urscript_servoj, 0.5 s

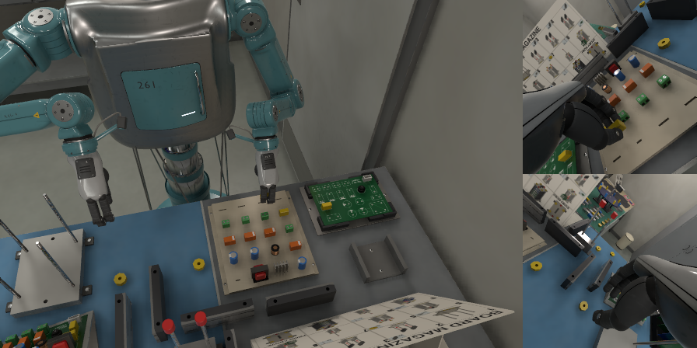R joints 82 47 -77 130 49 -91 78, 445 -157 198, 0 0 -100, 100 0 0, 34, tips 15 23 124, 21 71 125, 4 71 125. L joints 2 25 -17 136 8 -91 29, 381 213 56, 0 0 -100, -100 0 0, 7, tips 15 -35 124, 24 -58 125, 7 -57 125. Torso joints 362. Base. Camera 1000 47 892, -63 16 -76, 23 97 1
servoj([1.4293, 0.8223, -1.3492, 2.2721, 0.8488, -1.5917, 1.3696]) # right
rq_move(165) # right
set_thumb([0.015, 0.023, 0.124]) # right
set_index([0.021, 0.071, 0.125]) # right
set_middle([0.004, 0.071, 0.125]) # right
servoj([0.0435, 0.4404, -0.2934, 2.3723, 0.1348, -1.5840, 0.5146]) # left
rq_move(236) # left
set_thumb([0.015, -0.035, 0.124]) # left
set_index([0.024, -0.058, 0.125]) # left
set_middle([0.007, -0.057, 0.125]) # left
set_torso([0.362])
set_base([0.000, 0.000, 0.0000])

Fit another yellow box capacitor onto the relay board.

servoj([1.4296, 0.8216, -1.3494, 2.2719, 0.8489, -1.5928, 1.3697]) # right
set_thumb([0.016, 0.022, 0.125]) # right
set_middle([0.004, 0.071, 0.126]) # right
servoj([-0.0700, 0.6741, 0.0946, 2.2337, 0.5347, -1.3749, 0.3434]) # left
rq_move(255) # left
set_thumb([0.016, -0.047, 0.120]) # left
set_index([0.023, -0.053, 0.123]) # left
set_middle([0.006, -0.051, 0.122]) # left
